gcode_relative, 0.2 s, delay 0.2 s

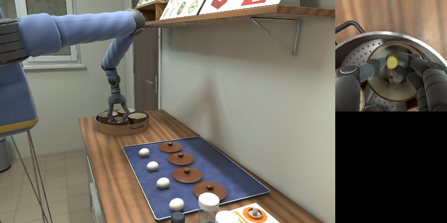R 690 111 77, -5 -25 -97, -83 54 -9, 19, tips 0 -22 176, 15 22 178, -15 17 177. Base. Camera -81 -1188 599, 64 71 -29, 74 -67 2

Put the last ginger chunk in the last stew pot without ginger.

G91 G1 X0.0 Y0.0 Z0.0 A0.0 B0.0 C0.0 S28.1
M100 (thumb) 0.0 -1.3 0.0
M100 (middle) 0.0 2.3 0.5
